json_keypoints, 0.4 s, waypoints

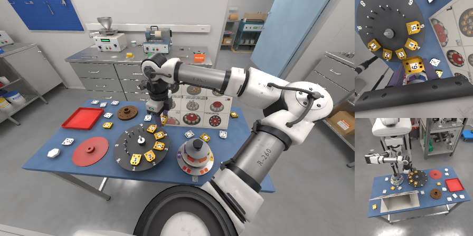R 588 125 178, -1 -1 -100, 96 -27 -1, 46. Base. Head 8 46. Camera 250 12 552, 69 10 -72, 14 -99 0
{"arm": {"points": [589.3, 126.0, 298.3, 556.1, 133.8, 178.6, 619.6, 116.2, 178.0]}, "base": [0.0, 0.0, 0.000], "head": [0.143, 0.802]}

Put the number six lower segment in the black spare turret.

{"arm": {"points": [618.1, 233.0, 238.7, 590.0, 226.0, 119.0, 643.9, 240.4, 118.5]}, "base": [-0.2, 0.2, 0.000]}
